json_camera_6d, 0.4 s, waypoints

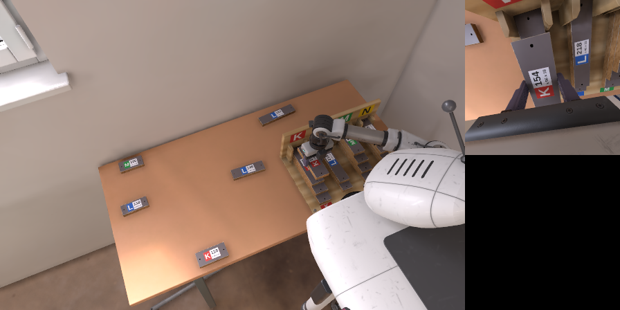R 320 22 1377, 5 54 84, 93 -34 16, 55. Base. Camera 1322, -5 -54 -84
{"arm": {"position": [0.320, 0.022, 1.377], "rotation": [-0.375, -0.772, 0.514, 0.926, -0.341, 0.163], "gripper": 0.055}, "base": [0.000, 0.000, 0.000]}

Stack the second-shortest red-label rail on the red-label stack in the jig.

{"arm": {"position": [0.316, 0.021, 1.395], "rotation": [-0.375, -0.771, 0.515, 0.926, -0.341, 0.163], "gripper": 0.046}, "base": [0.000, 0.000, 0.000]}
